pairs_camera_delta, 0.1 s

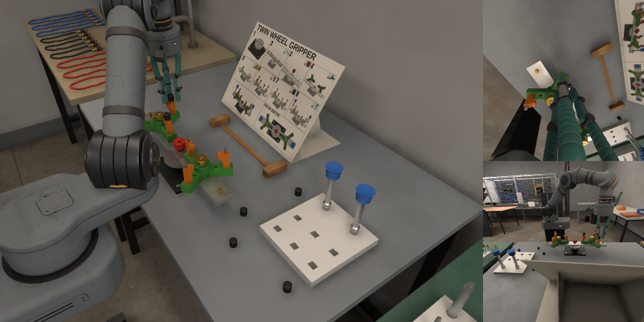R -206 -189 1068, 1 77 63, 66 -48 58, 28. Base. Camera 1523, 0 -78 -63

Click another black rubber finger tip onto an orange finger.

position x=+0 y=-4 z=-3 | base forward=+0 left=+0 turn_left=+0.0
